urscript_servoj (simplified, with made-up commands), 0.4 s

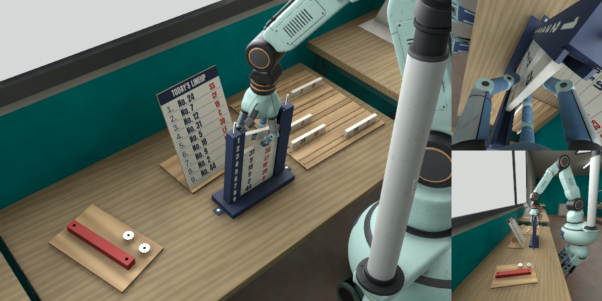R joints -19 14 124 -4 36 21, 354 128 193, 0 0 -100, 100 2 0, 20, tips 0 -22 147, 13 9 144, -13 9 145. Torso joints 282. Base. Camera -317 796 1036, 55 -47 -69, -62 -78 3
servoj([-0.3376, 0.2419, 2.1600, -0.0764, 0.6223, 0.3736])
rq_move(220)
set_thumb([0.000, -0.022, 0.147])
set_index([0.013, 0.009, 0.144])
set_middle([-0.013, 0.009, 0.145])
set_torso([0.282])
set_base([0.000, 0.000, 0.0000])

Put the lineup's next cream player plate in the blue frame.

servoj([-0.3380, 0.2403, 2.1601, -0.0771, 0.6228, 0.3744])
rq_move(197)
set_thumb([0.000, -0.025, 0.146])
set_index([0.021, 0.012, 0.146])
set_middle([-0.021, 0.012, 0.146])
